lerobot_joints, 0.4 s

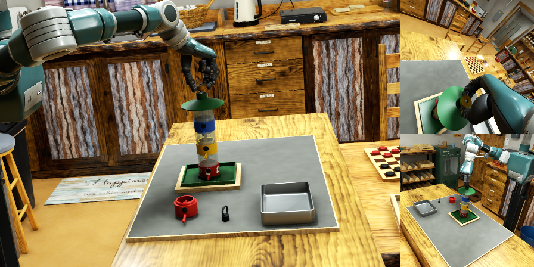R joints 116 37 -107 98 -83 51 -158, 581 -19 277, 0 0 -100, 77 64 0, 23, tips 15 28 124, 24 65 125, 7 67 124, -10 43 56, -22 42 51. Torso joints 730. Base. Camera 790 -1610 644, -13 95 -30, 99 11 -10
{"j1.pos": 115.7, "j2.pos": 36.7, "j3.pos": -107.2, "j4.pos": 97.7, "j5.pos": -83.4, "j6.pos": 51.5, "j7.pos": -157.8, "grip.pos": 24, "thumb_x.pos": 15.1, "thumb_y.pos": 28.1, "thumb_z.pos": 123.8, "index_x.pos": 24.3, "index_y.pos": 65.3, "index_z.pos": 124.7, "middle_x.pos": 6.5, "middle_y.pos": 67.4, "middle_z.pos": 124.4, "ring_x.pos": -10.3, "ring_y.pos": 42.9, "ring_z.pos": 55.9, "little_x.pos": -21.8, "little_y.pos": 41.8, "little_z.pos": 51.2, "t1.pos": 730.2, "forward.pos": 0.0, "left.pos": 0.0, "turn_left.pos": 0.0}

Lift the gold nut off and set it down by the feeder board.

{"j1.pos": 116.5, "j2.pos": 36.6, "j3.pos": -106.0, "j4.pos": 96.6, "j5.pos": -81.7, "j6.pos": 53.2, "j7.pos": -158.8, "grip.pos": 9, "thumb_x.pos": 14.8, "thumb_y.pos": 44.8, "thumb_z.pos": 118.9, "index_x.pos": 22.8, "index_y.pos": 58.0, "index_z.pos": 122.6, "middle_x.pos": 6.3, "middle_y.pos": 59.2, "middle_z.pos": 121.2, "ring_x.pos": -10.6, "ring_y.pos": 43.4, "ring_z.pos": 55.6, "little_x.pos": -21.1, "little_y.pos": 40.9, "little_z.pos": 52.1, "t1.pos": 730.3, "forward.pos": 0.0, "left.pos": 0.0, "turn_left.pos": 0.0}
